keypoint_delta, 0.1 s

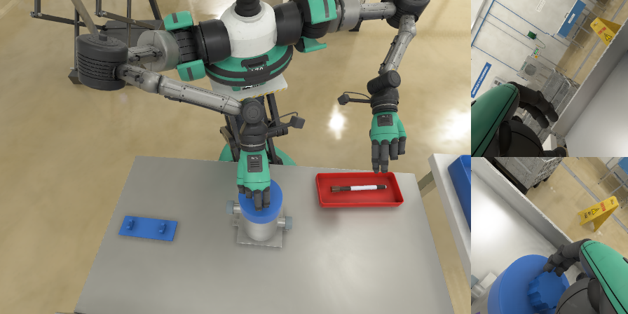R 16 609 287, 0 100 0, 1 0 -100, 54, tips 14 12 124, 24 81 125, 6 81 125, -10 40 66, -22 39 60. L 341 620 360, 15 82 -56, 37 48 80, 32, tips 15 -23 125, 24 -70 125, 6 -70 125, -10 -40 66, -22 -39 59. Base. Camera 870, -7 83 55, 100 8 0

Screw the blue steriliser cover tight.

R498500500480501484524500514t501508500i500492500m500492500r500500500l500500500 L500500500502502503498497496t500500500m500500500r500500499l500500500 B500500500
